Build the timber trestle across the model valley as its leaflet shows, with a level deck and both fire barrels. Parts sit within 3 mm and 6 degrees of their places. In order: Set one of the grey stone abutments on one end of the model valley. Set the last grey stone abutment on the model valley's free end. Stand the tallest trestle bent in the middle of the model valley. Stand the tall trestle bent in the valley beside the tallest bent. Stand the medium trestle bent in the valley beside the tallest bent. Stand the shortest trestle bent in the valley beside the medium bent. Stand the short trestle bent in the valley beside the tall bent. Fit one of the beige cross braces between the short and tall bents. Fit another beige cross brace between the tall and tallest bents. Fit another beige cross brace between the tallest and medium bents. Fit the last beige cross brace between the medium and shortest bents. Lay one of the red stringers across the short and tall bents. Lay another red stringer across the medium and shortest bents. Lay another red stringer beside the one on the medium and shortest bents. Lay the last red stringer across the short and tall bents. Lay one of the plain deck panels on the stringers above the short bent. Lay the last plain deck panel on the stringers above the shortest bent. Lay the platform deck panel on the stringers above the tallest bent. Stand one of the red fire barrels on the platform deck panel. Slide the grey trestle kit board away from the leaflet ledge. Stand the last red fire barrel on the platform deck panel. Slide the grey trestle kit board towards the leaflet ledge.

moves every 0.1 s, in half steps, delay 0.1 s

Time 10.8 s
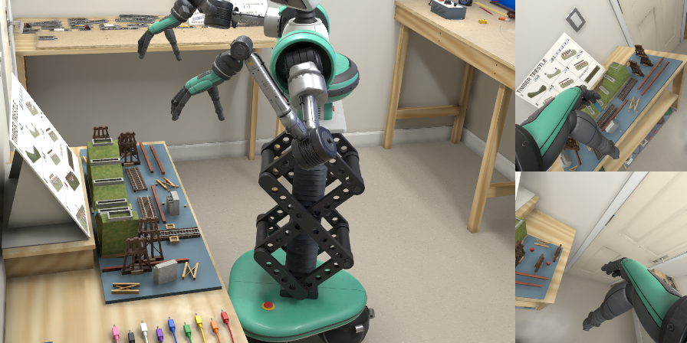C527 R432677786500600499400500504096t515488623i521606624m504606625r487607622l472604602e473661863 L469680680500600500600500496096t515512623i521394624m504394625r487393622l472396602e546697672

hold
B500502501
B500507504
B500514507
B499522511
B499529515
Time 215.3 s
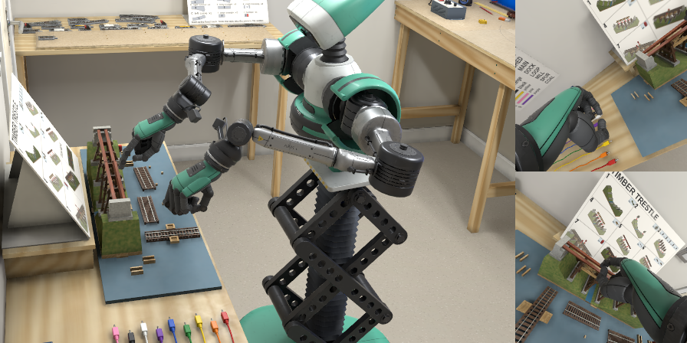C527 R440701642491600497404491472000t532578595i529610621m506540564r490538559l478538555e469658737 L472695575500600501595500530001t517465607i518441608m507457574r490460566l478461560e578660575

L501500502
hold
hold
hold
hold
R492504498
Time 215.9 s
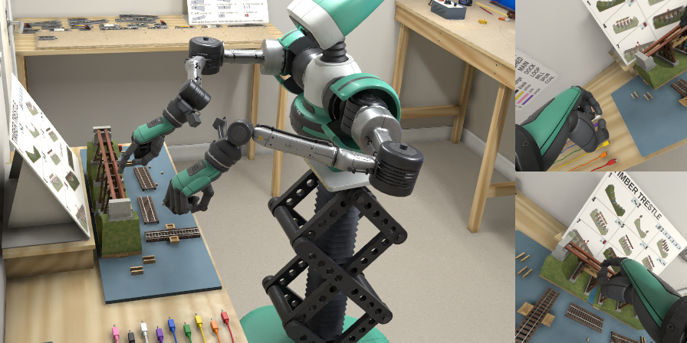C527 R440703642491599497404490472000t532578595i529610621m506540564r490538559l478538555e469659737 L472695575500600501595500530001t517465607i518441608m507457574r490460566l478461560e578661575

R485506495500498500500
R483510493
R487512496
R492514498
R496514501
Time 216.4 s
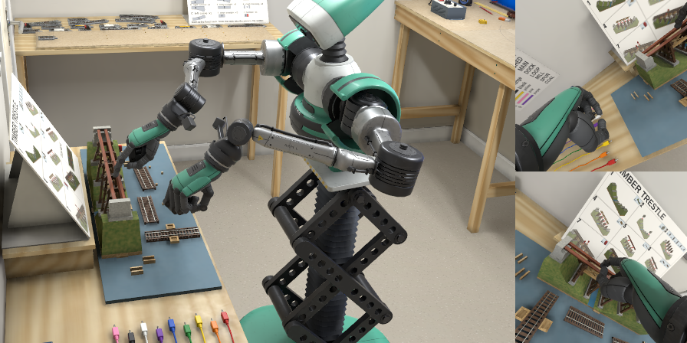C527 R437705641491600497405490472000t532578595i529610621m506540564r490538559l478538555e469660736 L472695575500600501595500530001t517465607i518441608m507457574r490460566l478461560e578661575

R500510500
R502506501
R501504502
R498502506
hold
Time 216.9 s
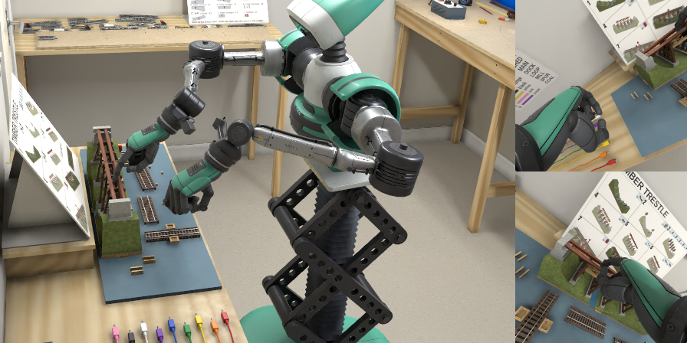C527 R437707641491599497405490472000t532578595i529610621m506540564r490538559l478538555e469661736 L472695575500600501595500530001t517465607i518441608m507457574r490460566l478461560e578661575

hold
R503500497
R504502495
hold
hold
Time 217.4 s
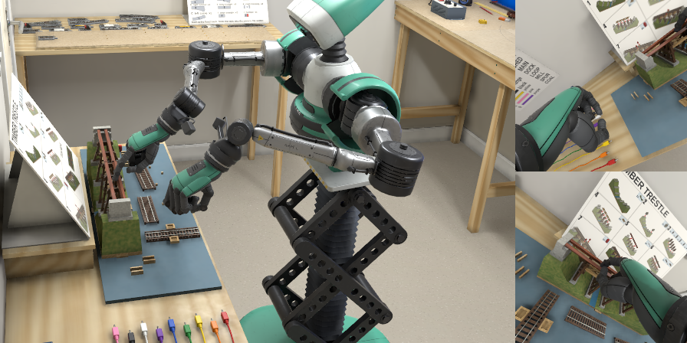C527 R437707641491599497405490472000t532578595i529610621m506540564r490538559l478538555e469661736 L472695575500600501595500530001t517465607i518441608m507457574r490460566l478461560e578661575

R499500504
R500500506
hold
hold
R501500498
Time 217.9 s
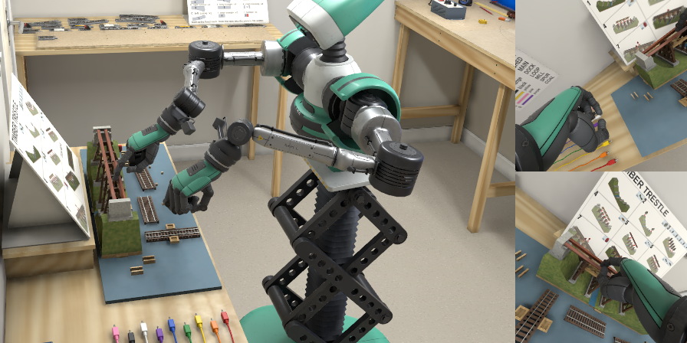C527 R437708642491599496405490472000t532578595i529610621m506540564r490538559l478538555e469661737 L472695575500600501595500530001t517465607i518441608m507457574r490460566l478461560e578661575

R503500497
R503500497
hold
R499502502
R499502504
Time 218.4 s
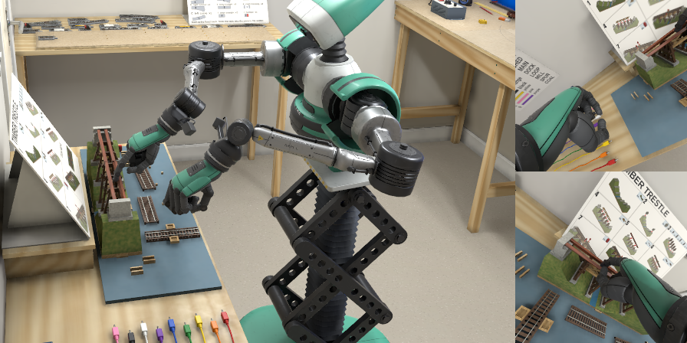C527 R437708641491599496405490472000t532578595i529610621m506540564r490538559l478538555e469662736 L472695575500600501595500530001t517465607i518441608m507457574r490460566l478461560e578661575

hold
hold
R501500498
R501500496i500499501
hold
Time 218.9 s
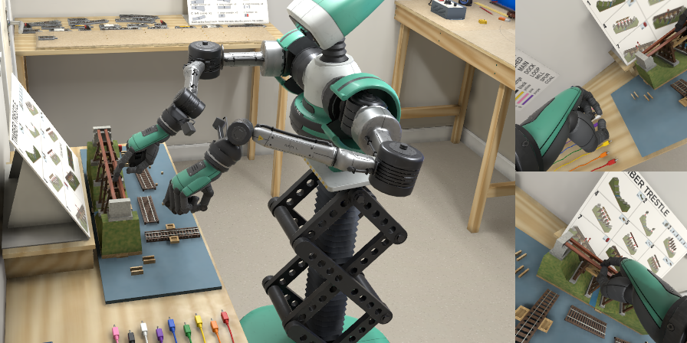C527 R437708641491599496405490472000t532578595i529611621m506540564r490538559l478538555e469662736 L472695575500600501595500530001t517465607i518441608m507457574r490460566l478461560e578661575

hold
R499500502
R499502502i500499500
hold
hold
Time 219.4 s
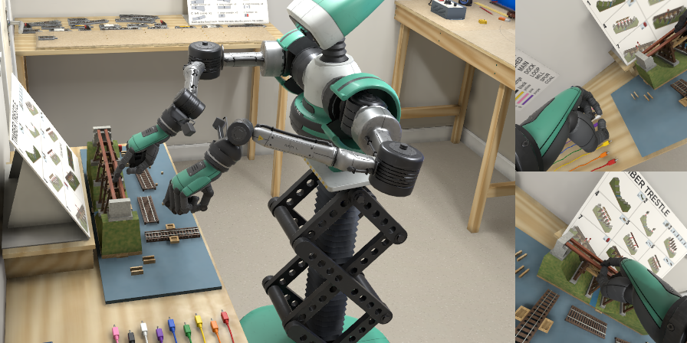C527 R437708641491599496405490472000t532578595i529610621m506540564r490538559l478538555e469662736 L472695575500600501595500530001t517465607i518441608m507457574r490460566l478461560e578661575

R498500501
Ri500498501
hold
hold
hold
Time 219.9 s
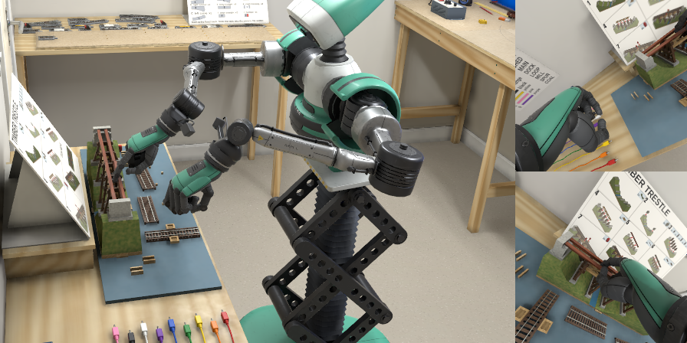C527 R436708641491599496405490472000t532578595i529610622m506540564r490538559l478538555e469662736 L472695575500600501595500530001t517465607i518441608m507457574r490460566l478461560e578661575

hold
R500494500
R500488500
R500476500i499499500
R502468501i500501499
R500462500
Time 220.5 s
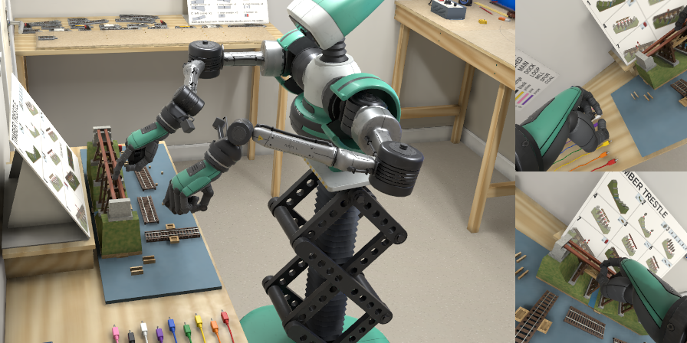C527 R436704641491599496405490472000t532578595i528609622m506540564r490538559l478538555e469660736 L472695575500600501595500530001t517465607i518441608m507457574r490460566l478461560e578661575

R500464500e501478502
R500476500
hold
hold
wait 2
R506506502
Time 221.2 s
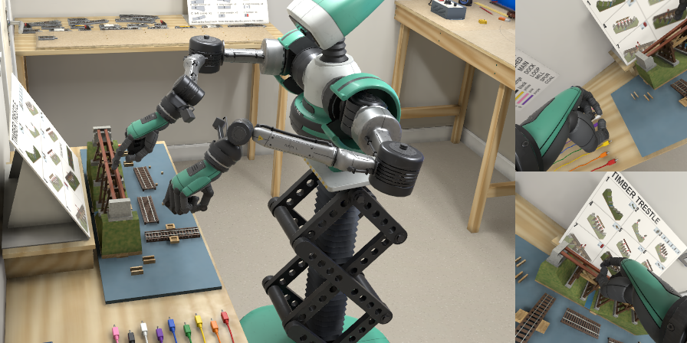C527 R436700641491599496405490472000t532578595i529610621m506540564r490538559l478538555e469657736 L472695575500600501595500530001t517465607i518441608m507457574r490460566l478461560e578661575

R510512503
R513516504
R515516505
R512518503
R507518504
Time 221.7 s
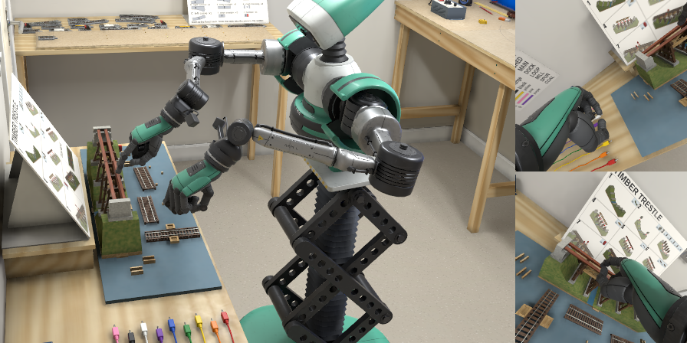C527 R439703642490599496405490472000t532578595i529610621m506540564r490538559l478538555e469659737 L472695575500600501595500530001t517465607i518441608m507457574r490460566l478461560e578661575

R504516501
R502512501
R500508500
R500506500
hold
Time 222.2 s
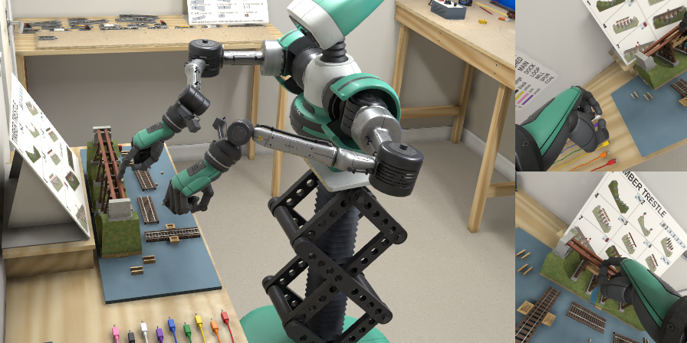C527 R440706642491599496405490472000t532578595i529610621m506540564r490538559l478538555e469661737 L472695575500600501595500530001t517465607i518441608m507457574r490460566l478461560e578661575

R498500499
hold
R496500499
R496500499i500500501
R496500499
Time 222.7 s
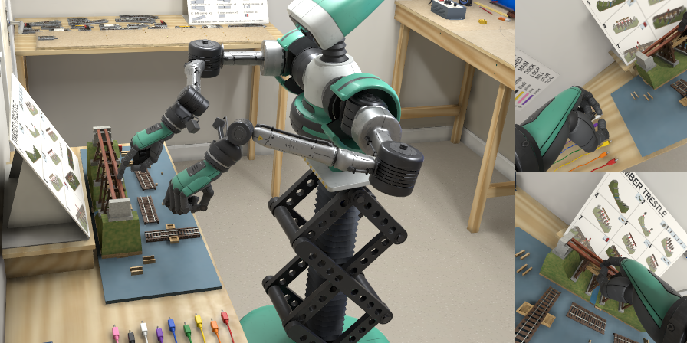C527 R439706642490599496405490472000t532578595i529610621m506540564r490538559l478538555e469661737 L472695575500600501595500530001t517465607i518441608m507457574r490460566l478461560e578661575

R496500499
Ri500501500
R498502499501502498500i500499500
hold
hold
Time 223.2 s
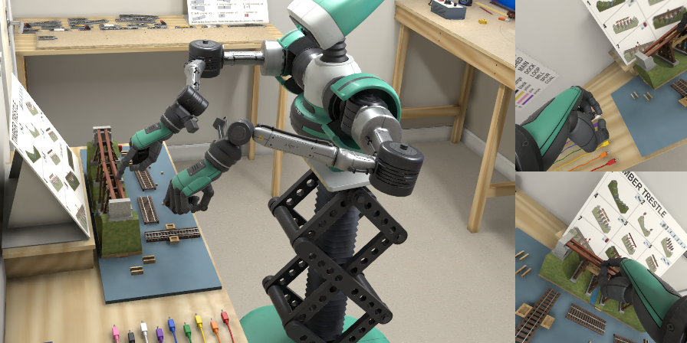C527 R439706642491599496404490472000t532578595i529609622m506540564r490538559l478538555e469661737 L472695575500600501595500530001t517465607i518441608m507457574r490460566l478461560e578661575

R498502501i500502499
hold
hold
R500500500
R502500501
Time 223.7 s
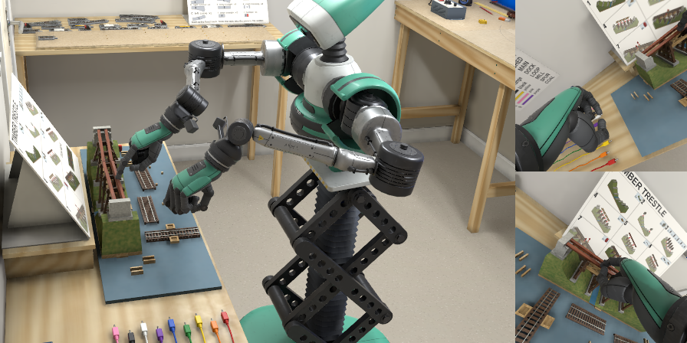C527 R439706642491599496404490472000t532578595i529610621m506540564r490538559l478538555e469661737 L472695575500600501595500530001t517465607i518441608m507457574r490460566l478461560e578661575

R504498501
R502496501
R502492501
R502490492
R506488481
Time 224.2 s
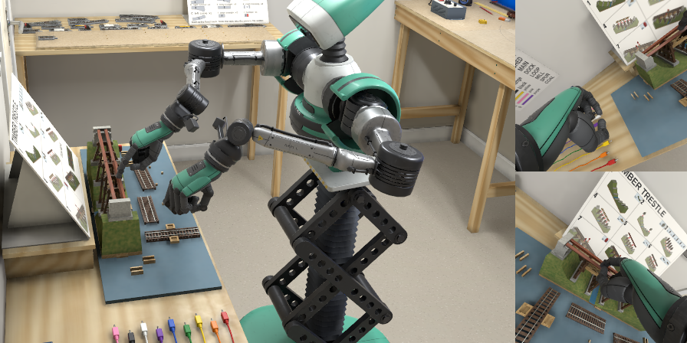C527 R439705641491600497404490472000t532578595i529610621m506540564r490538559l478538555e469661736 L472695575500600501595500530001t517465607i518441608m507457574r490460566l478461560e578661575

R509490461i500499500
R515494444e518492445
R518498432
R519500430
R515504444
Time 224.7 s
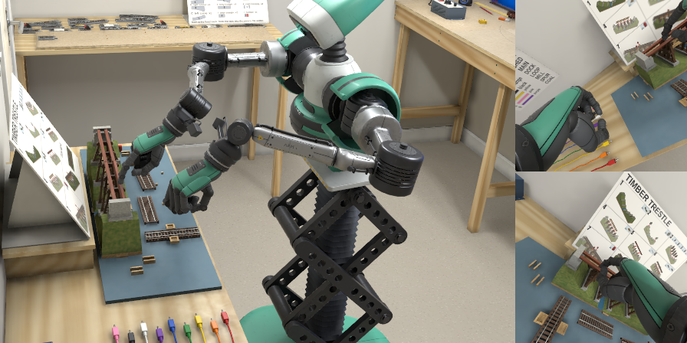C527 R443704628492600497404491472000t532578595i529609621m506540564r490538559l478538555e474660723 L472695575500600501595500530001t517465607i518441608m507457574r490460566l478461560e578660575

R509506463
R503506482
R502506494
R501506498
R500506500
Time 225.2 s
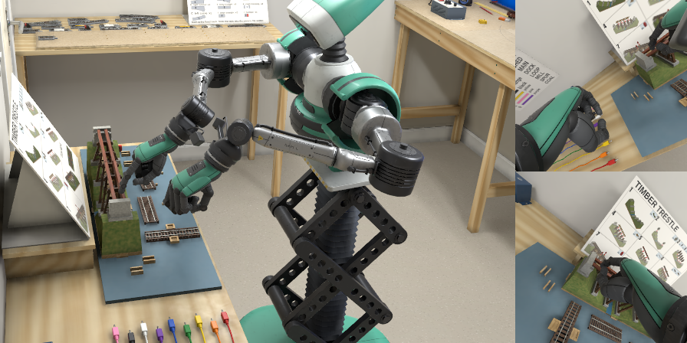C527 R444706623491600497404491472000t532578595i529609621m506540564r490538559l478538555e477661717 L472695575500600501595500530001t517465607i518441608m507457574r490460566l478461560e578660575

hold
hold
hold
hold
R498500499
R496500499
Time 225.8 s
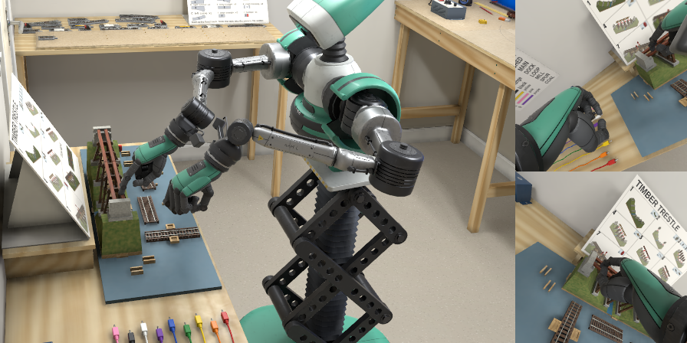C527 R444706622491600497404491472000t532578595i529609621m506540564r490538559l478538555e477661717 L472695575500600501595500530001t517465607i518441608m507457574r490460566l478461560e578660575

hold
R498500499
hold
hold
hold
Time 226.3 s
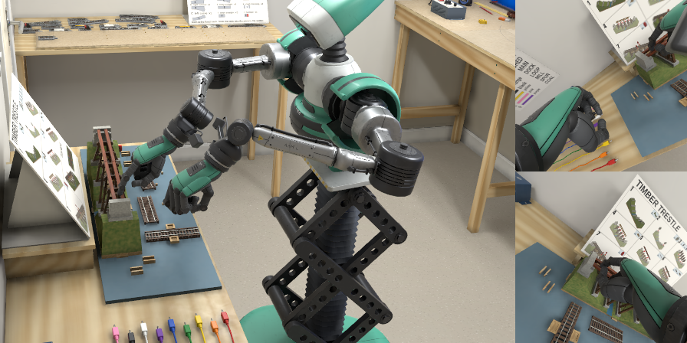C527 R443706622491600497404491472000t532578595i529609621m506540564r490538559l478538555e477661717 L472695575500600501595500530001t517465607i518441608m507457574r490460566l478461560e578660575

Lt500500501i500499502
Lt501507508i498490511m499499511
Lt500521517i499474518m498487534
Lt501536517i502461514m497459548
Lt499536509i506465505m500440538
Lt498527500m501456518
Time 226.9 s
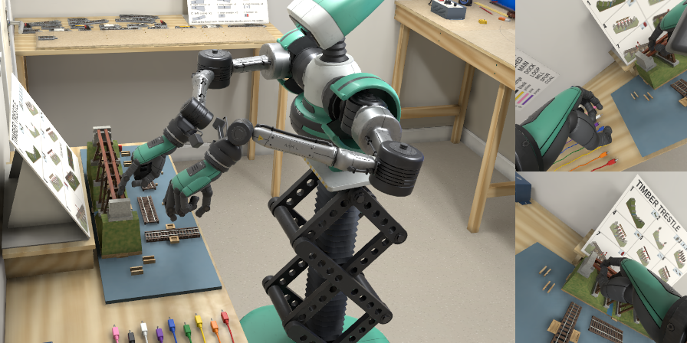C527 R443706622491600497404491472000t532578595i529609621m506540564r490538559l478538555e477661717 L472695575500600501595500530056t518492625i518408627m504434617r490460566l478461560e578660575

Lt497514497i505492498m502473502
Lm501489499
hold
Lt500501500
hold
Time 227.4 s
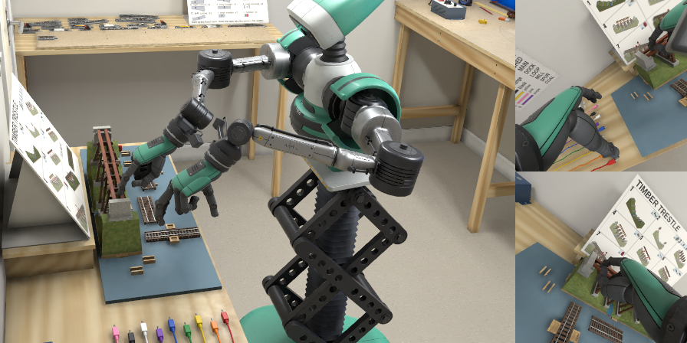C527 R443706622491600497404491472000t532578595i529609621m506540564r490538559l478538555e477661717 L472695575500600501595500530096t515512623i524394624m506393625r490460566l478461560e578660575

hold
R500496500
R500490500
R500484500
R501478502
R499470512
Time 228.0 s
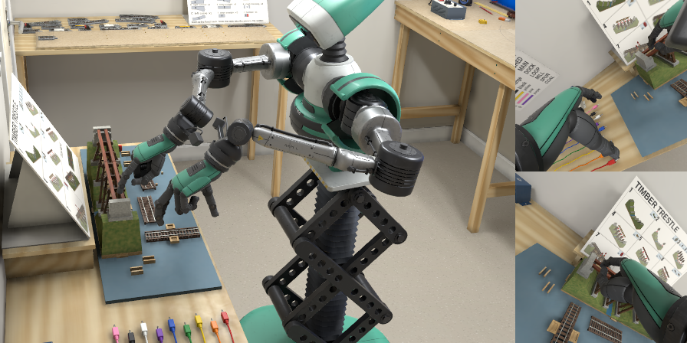C527 R443704622491600497404491472000t532578595i529609621m506540564r490538559l478538555e477660717 L472695575500600501595500530096t515512623i524394624m506393625r490460566l478461560e578660575

R496464528 L499498502t500492501i500507501m501504500
R489464557499500498500e473478557 L496496513t500487501i500512501m501509500
R485466585e464480585 L491492531t500484501i500515501m500513500
R481472613501500496500e463486612 L483496556t500487500i500512500m500513500
R478480629e468494622 L479504579t500487500i500512500m500513500
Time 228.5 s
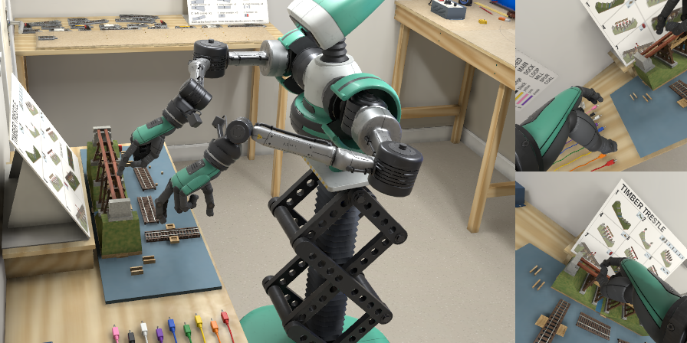C527 R441696635492600496404491472000t532578595i529609621m506540564r490538559l478538555e470656733 L470694578500600501595500530077t515498624i524408625m506404625r490460566l478461560e576660575

R475486639504500495500e478498631 L472514602t500487500i500512500m500512500
R477490639e489502635 L468520616t500493500i500505500m500512500
R477492639502500494500e501502630 L466522621t500495500i500505500m500505500
R477494639502500494500 L466526621i500503500m500505500e420492510
R477496639 L465526623t500497500m500501500e412492516
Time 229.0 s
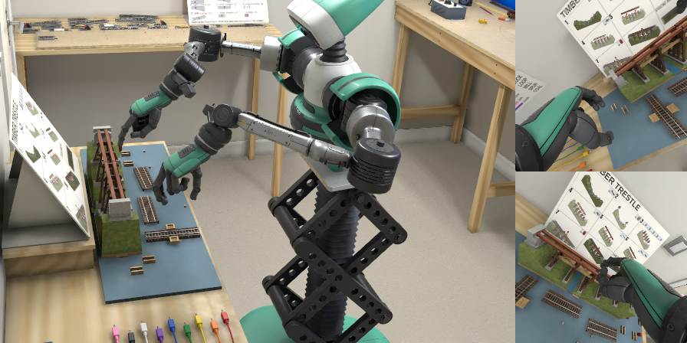C527 R435693669495600497404494472000t532578595i529609621m506540564r490538559l478538555e468656767 L463698605500600501595500530050t515485624i524420625m506420625r490460566l478461560e560659576

R477498639504500495500 L466528621t501483498i499509499m500508499r500500498l501499498e408494523
R477498639 L464532621t500497500i500502500m500502500r500500501l501500500e404502530
R475496639502500494500 L461536616t500503500i500499500r500500501e401502539
R477504639 L460548613t499509501l500500501e400510548
R477502635501500496500 L458554606e404514557
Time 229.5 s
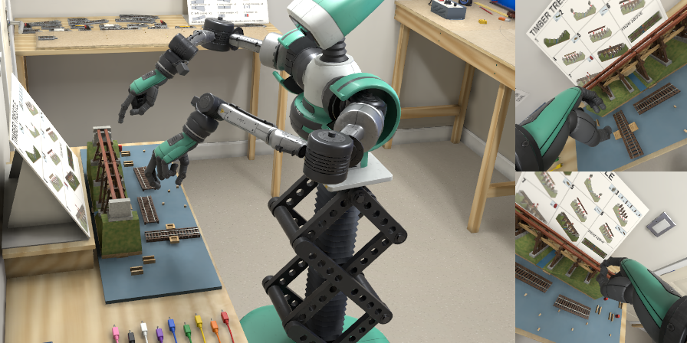C527 R429692704498600498404497472000t532578595i529609621m506540564r490538559l478538555e480659796 L453707635500600501595499530041t515480624i524424625m506424625r490460566l479461559e536659584

R481504622503500497500 L456566598
R484506604 L454576584
R488508576501500496500 L457582560
R490508553 L461578534
R495508532 L471566512e481526522
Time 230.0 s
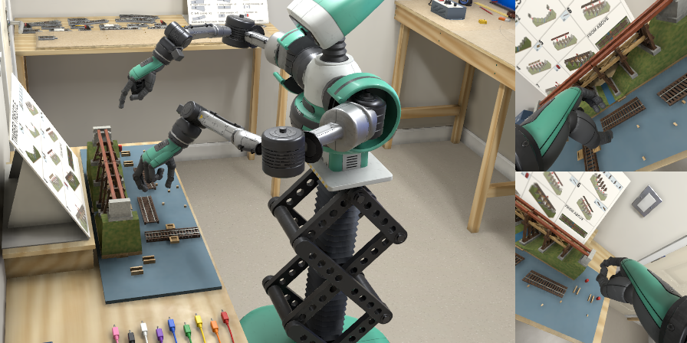C527 R425694730500600499404500472000t532578595i529609621m506540564r490538559l478538555e494661810 L442725656501600500595499530045t515484624i524423625m506423625r490460566l479461560e518667598

R499508518 L481548501
L491530495
L497518497499500502500
hold
hold
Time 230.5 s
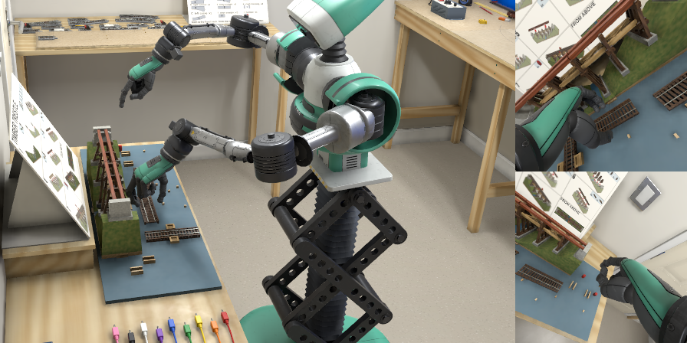C527 R425695734500600499404500472000t532578595i529609621m506540564r490538559l478538555e495661812 L438734657500600500595500530045t515484624i524423625m506423625r490460566l479461560e516670600

L501500498
hold
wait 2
L500506500
L500512500
L500518500
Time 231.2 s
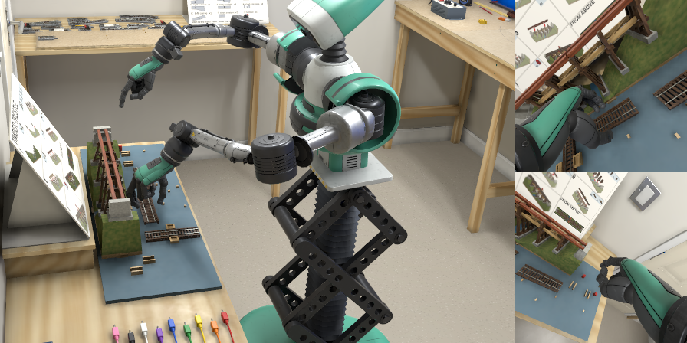C527 R425695734500600499404500472000t532578595i529609621m506540564r490538559l478538555e495661812 L438736657500600500595500530045t515484624i524423625m506423625r490460566l479461560e517671600

L500518500
L500518500
L502514501
L502508501
L500504500
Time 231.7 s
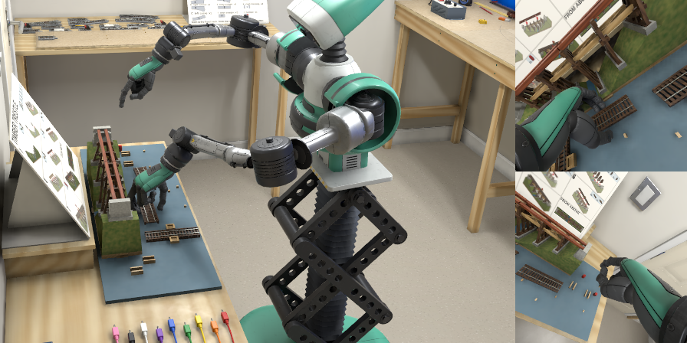C527 R425695734500600499404500472000t532578595i529609621m506540564r490538559l478538555e495661812 L438739657500600500595500530045t515483624i524423625m506423625r490460566l479461560e517673601

L500504500t500496500i500503500m500502500
Lt500493500i500505500m500504500
hold
R498500499 Li500505500m500504500
Li500505500m500504500
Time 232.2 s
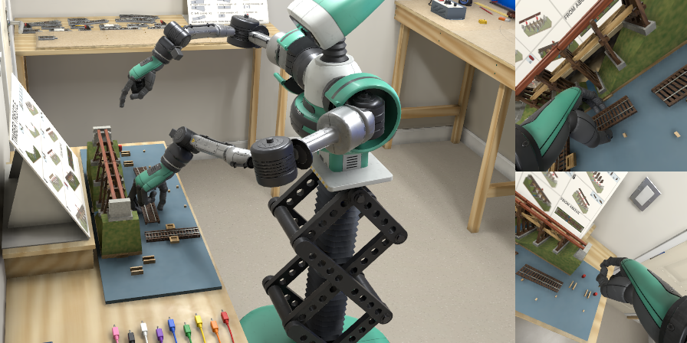C527 R425695734500600499404500472000t532578595i529609621m506540564r490538559l478538555e495661812 L438739657500600500595500530040t514482625i524428625m506427625r490460566l479461560e517673601

Lm500504500
Lt501493499
Lt501495499m500501500
Lt501491498i499503499m500502499r500500498l500500498
Lt501490498i499504499m500503499r500500497l501500497
hold
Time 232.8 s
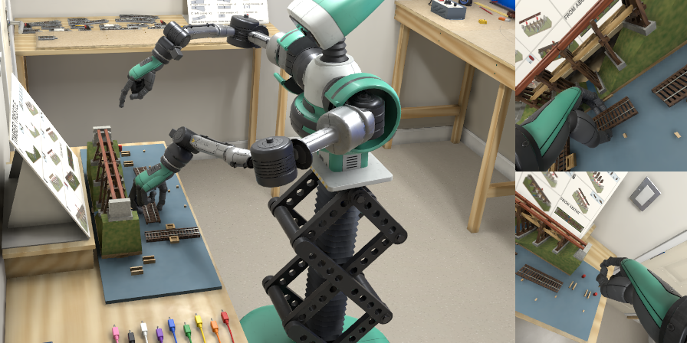C527 R425695734500600499404500472000t532578595i529609621m506540564r490538559l478538555e495661812 L438740657500600500595500530035t515480624i524431625m506430625r490460565l479461559e516673601

Lm500504499r500500497l501499497
L500504500500500500500r500500497
hold
Li500504499r500500497l500500498
hold
L501500498
L501494498r499499497l500499498
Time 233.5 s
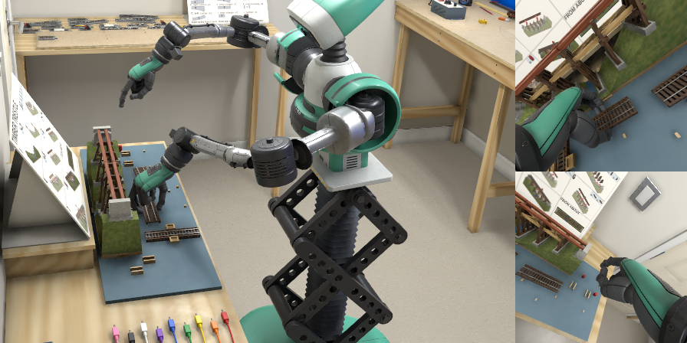C527 R425695734500600499404500472000t532578595i529609621m506540564r490538559l478538555e495661812 L438740657500600501595500530034t515480624i524431625m506431625r491460559l479460554e517673601

L500480500
L500460500499500502500
L501440498499500504500t500491499r500499499l500499499e502468492
L499422496499500504500e505460489
L497404491498500506500e508456488
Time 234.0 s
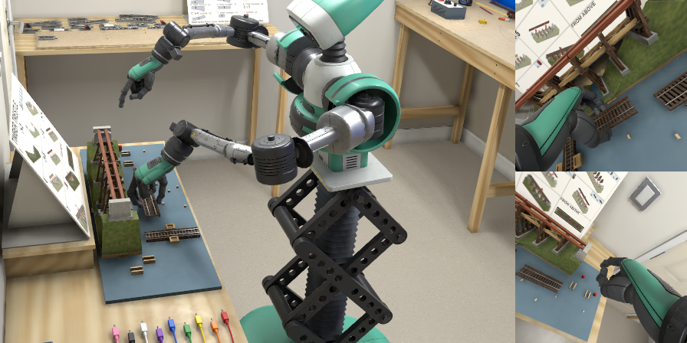C527 R425695734500600499404500472000t532578595i529609621m506540564r490538559l478538555e495661812 L438731657498600500595502530034t515480624i524431625m507431625r490458557l478459552e517668599

L493390481498500506500r500499499e513454485
L487386467498500508500e518454480
L479390450498500508500e523458478
L471410429496500507500e528468475
L460436409498500506500e528480477
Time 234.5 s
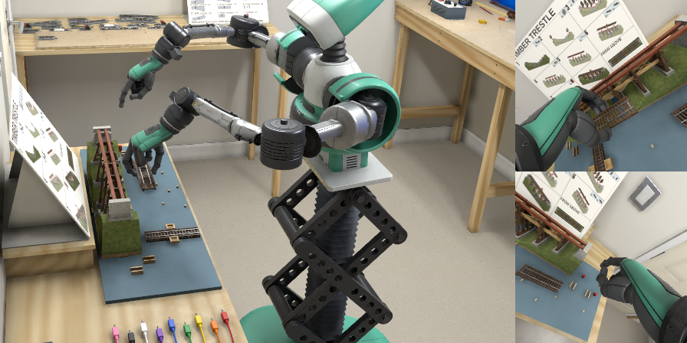C527 R425695734500600499404500472000t532578595i529609621m506540564r490538559l478538555e495661812 L435704649492600498595508530034t514480624i524431625m507430625r490458556l478458551e522657594

L457462400498500506500e528492477
L461482407498500506500
L469496428498500506500
L479512452499500504500
L489520474499500504500
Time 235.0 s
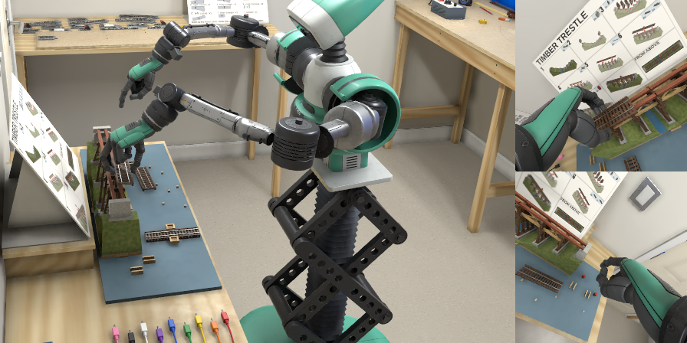C527 R425695734500600499404500472000t532578595i529609621m506540564r490538559l478538555e495661812 L425697627488599497595513529034t514480624i524431625m507430625r490458556l478458551e527657590

L497518491
L500510500
hold
hold
hold
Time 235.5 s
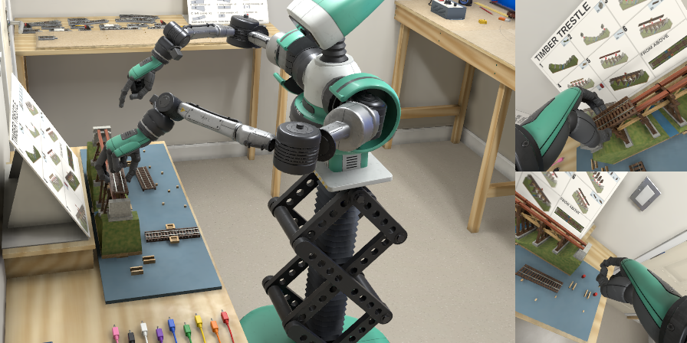C527 R425695734500600499404500472000t532578595i529609621m506540564r490538559l478538555e495661812 L424700625486599497595514529034t514480624i524431625m507430625r490458556l478458551e528659590

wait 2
L500504500499500498500
L500508500499498496500
L500512500
L500510500
L499506498
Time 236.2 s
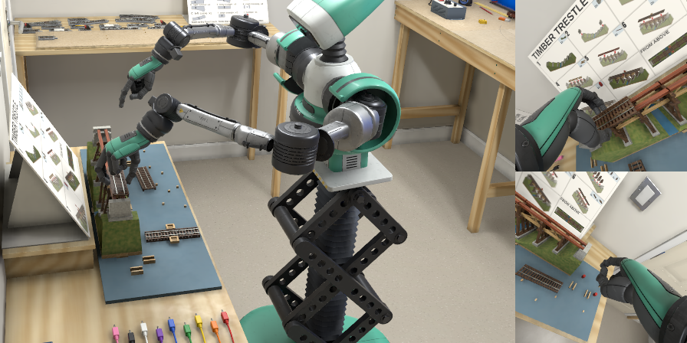C527 R424695734500600499404500472000t532578595i529609621m506540564r490538559l478538555e495661812 L424702625488599496595512530034t514480624i524431625m507430625r490458556l478458551e527659590

L495502494501500498500
L493502494502500492500
L493502496504500487500
L495504496505500483500
L496504499505500483500
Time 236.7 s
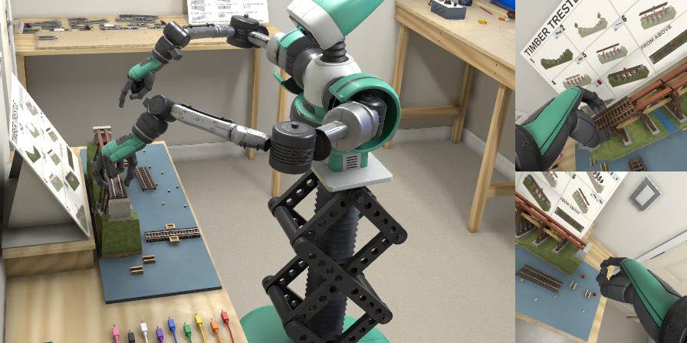C527 R425695734500600499404500472000t532578595i529609621m506540564r490538559l478538555e495661812 L423704624496600499595504530034t514480624i524431625m507430625r490458556l478458551e524659592

L500502500503500488500
L501502502
hold
hold
hold
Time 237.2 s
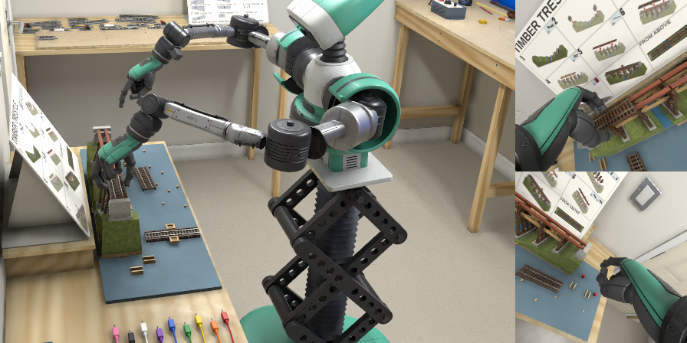C527 R425695734500600499404500472000t532578595i529609621m506540564r490538559l478538555e495661812 L423704624501600500595498530034t514480624i524431625m507430625r490458556l478458551e523659593

hold
Rt500493508i499500501m500499504
Rt497473523i498499502m500500522r500500501
Rt490438532i496497503m500526553r500501503l500500501
Rt486424522i496496502m500559556r500500503l501500502
Rt486438507m501559537r500502506l501501504
